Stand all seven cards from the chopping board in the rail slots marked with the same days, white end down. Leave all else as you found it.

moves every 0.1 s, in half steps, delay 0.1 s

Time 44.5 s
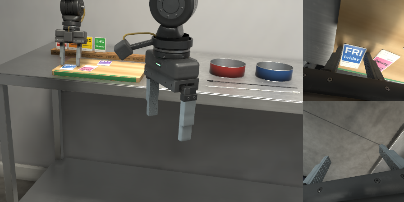C519 R511566408500600500455500589110e481460367 L427591601498597476600500491049e373499615

L508468511510500498500
L516456520522502496500
L529450536535502494500
L540452554547502492500
L548458567557502490500e536458484
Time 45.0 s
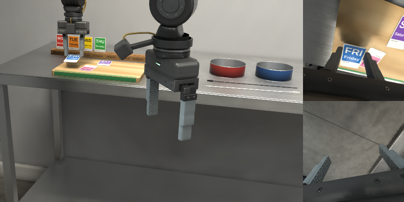C519 R511566408500600500455500589110e481460367 L432582607501600495600498490049e373494615

L551466574561504489500
L554472578561504489500
L554478580561502489500
L555484582561502491500
L555488584561502491500
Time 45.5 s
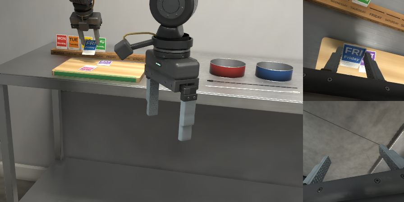C519 R511566408500600500455500589110e481460367 L445574627510588546599496486049e384487610

L553492586561502491500
L552496586561502491500
L547500581561502491500
L542504578561502491500e548574471
L532508566552502493500e528578477
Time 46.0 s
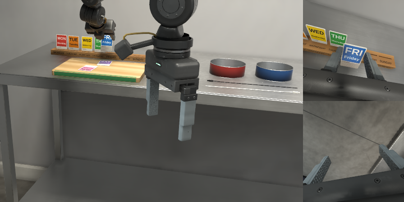C519 R512566408500600500455500589110e481460367 L459572649516551585599498483049e400495602

L521512551540502497500e516568487
L512510534526502498500e505546495
L505506519514500498500e502526500
hold
L498502502
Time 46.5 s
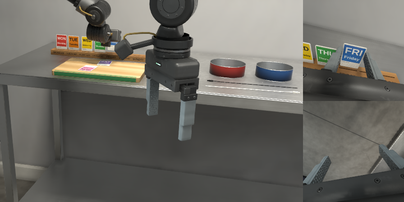C519 R512566408500600500455500589110e481460367 L463574659517527595598500482049e405510598

hold
hold
L500500500
hold
L500502500
L500506500
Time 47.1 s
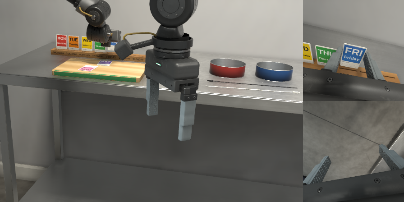C519 R512566408500600500455500589110e481460367 L463575660517527595598500482049e405510598

L500510498
L500510498
L498510500500500498500
L498508500
L498508500
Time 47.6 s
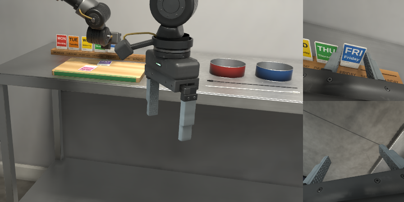C519 R512566408500600500455500589110e481460367 L463577659517527595598499482049e405512598

L500506500
L500508500498500500500
L500510500496500501500
L500510500496500501500
L500508502496500501500
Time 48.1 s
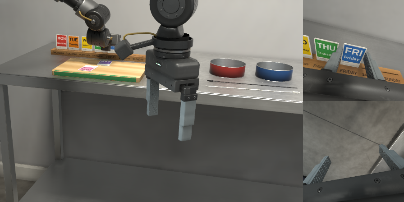C519 R512566408500600500455500589110e481460367 L463579660517528594598499483049e405513597

L500506502496500501500
hold
hold
L500500500500500500510
L500500500500500500504
hold
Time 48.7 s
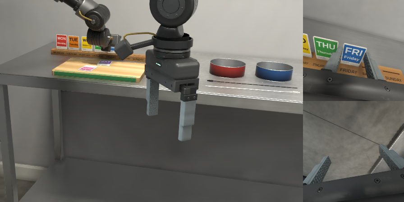C519 R512566408500600500455500589110e481460367 L463580660517530594598499483049e405513597

hold
hold
hold
L497496494492500501500
L496494487482500501500
L496492476468500503500
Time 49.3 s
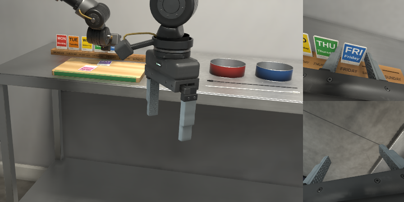C519 R512566408500600500455500589110e481460367 L463580659517534593598499483053e405512598

L495488462454500506508
L493488450446498507500
L492488441444498506500
L491492437442498506500
L493494436441498508500
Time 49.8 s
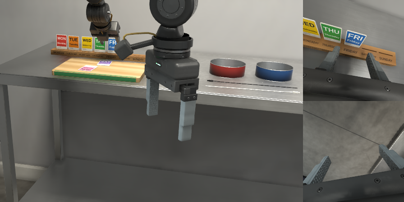C519 R512566408500600500455500589110e481460367 L461577647514570570599496484061e398502603

L493500436441496508500
L493502436443496508500
L493508438443498510500e516484489
L494514440441498510500e527480481
L494520444441496510500e538492473
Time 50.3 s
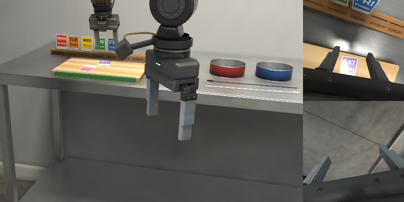C519 R511566408500600500455500589110e481460367 L459578631507596526599496489061e397496604

L496524452443496510500e552510463
L497528468453496510500e568526448
L499526480463498506500e571542439
L502518489476498502500e553540454
L501510496488500502500
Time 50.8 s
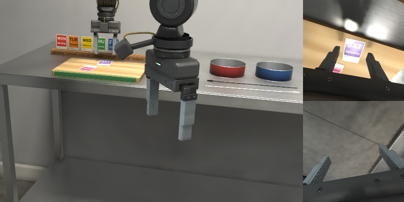C519 R512566408500600500455500589110e481460367 L459585622499599484600500493061e411500593

hold
L498502498
hold
hold
L500514502
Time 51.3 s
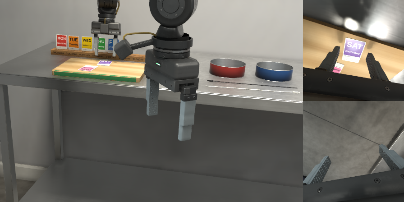C519 R511566408500600500455500589110e481460367 L459586621498598481600500493061e415504589

L500524502
L500526500
L500520500
L500516500
L500510500
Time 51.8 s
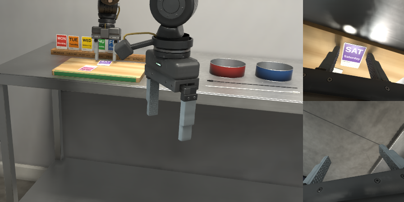C519 R512566408500600500455500589110e481460367 L459591621498598481600500493061e416507588

L500506500
hold
hold
L500504500500498500476
hold
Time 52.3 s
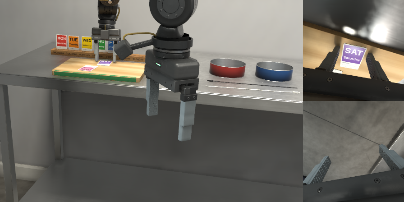C519 R511566408500600500455500589110e481460367 L459592621499598481600500493061e416508588

hold
hold
hold
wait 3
L498498500
L498492502
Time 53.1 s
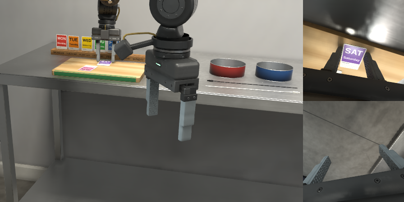C519 R511566408500600500455500589110e481460367 L459592621499598481600500493049e416508588

L501480504508500499500e480466524
L503468506520502497500e455442546
L508456513535504494500e441434557
L514448522549504491500e441444549
L524450530557504488500e458452530
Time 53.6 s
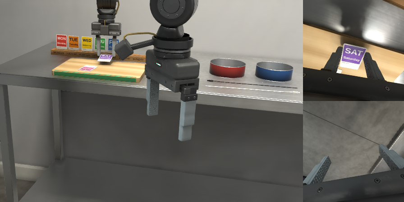C519 R511566408500600500455500589110e481460367 L460585623501600500600499492049e408498596

L529456538561504487500e484468511
L530468544561504489500e504486497
L533472549561504491500e518498487
L532478553559502492500e529506479
L532484555559502492500e536518473
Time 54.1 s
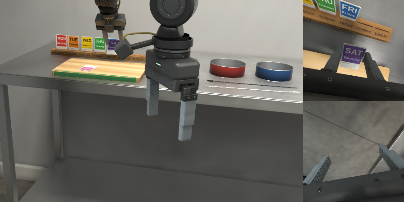C519 R512566408500600500455500589110e481460367 L468575634511585551599496486049e404491599

L533490559561502491500e536536471
L531496562562502493500e533558470
L527502560562502493500e528576475
L522508557560502494500e525584469
L516510546552500495500e523576472
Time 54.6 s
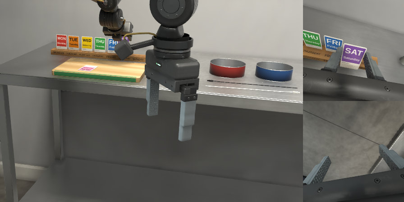C519 R512566408500600500455500589110e481460367 L476573650516546587598497483049e412502592

L510510535542500497500e518566473
L504508524526500498500e507544484
L500506514
L499502508504500501500
hold
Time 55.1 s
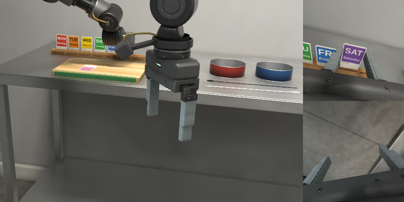C519 R512566408500600500455500589110e481460367 L478574657517522596598500482049e416516587

hold
hold
L498504500
L498506500
L500510498500500498500
L500510498
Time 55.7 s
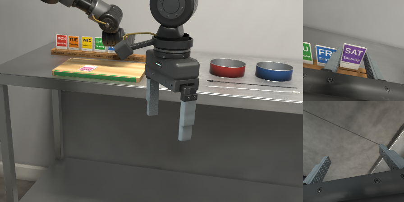C519 R512566408500600500455500589110e481460367 L478575657517522596598500482049e416517586

L500508498
L500508500
L500508500
L500508500
L500508500498502500500
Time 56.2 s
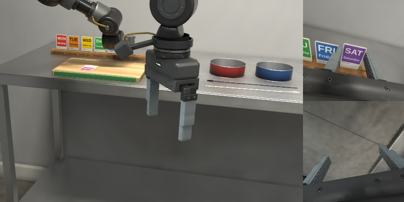C519 R512566408500600500455500589110e481460367 L478578657517521596598499483049e416519585

L498508500496502501500
L498508502496500501500
L500508502494500501500
L502506502
L500502502
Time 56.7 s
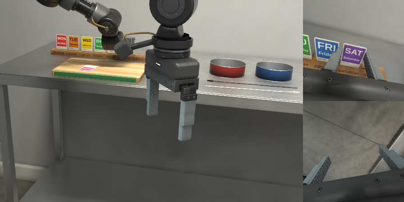C519 R512566408500600500455500589110e481460367 L478580657518525595598499482049e416520585

hold
hold
L500500500500500500510
L500500500500500500504
hold
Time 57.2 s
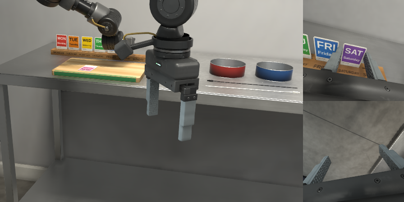C519 R512566408500600500455500589110e481460367 L478580657518525595598499482054e416520586

hold
hold
hold
hold
hold
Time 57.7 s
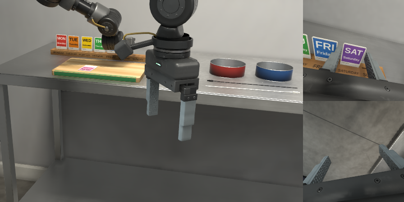C519 R512566408500600500455500589110e481460367 L478580657518525595598499482053e416520586

hold
L497498494499502508500
L494496489497504519500e492486514
L490492479496510535500e489476518
L485492470497516551508e495464515
L476490457495524566500e489454520
